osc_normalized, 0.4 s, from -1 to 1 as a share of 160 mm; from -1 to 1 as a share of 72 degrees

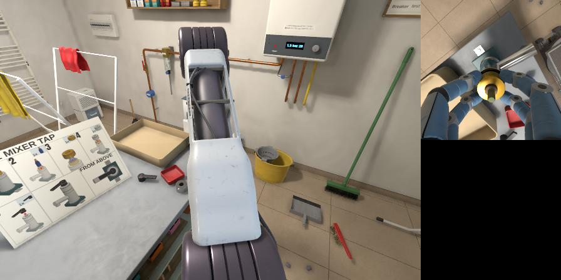R 614 -568 123, -1 1 -100, -82 57 1, 25, tips 18 -21 147, 18 21 147, -18 21 147, -18 -20 147. Camera 194 112 643, 38 -73 -57, -89 -46 0

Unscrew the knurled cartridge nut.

[0.001, 0.001, 0.000, 0.000, 0.000, 0.473, 0.94, 0.001, 0.177, -0.090, 0.000, -0.226, -0.141, 0.000, -0.229, -0.142, 0.000, 0.232, -0.147]
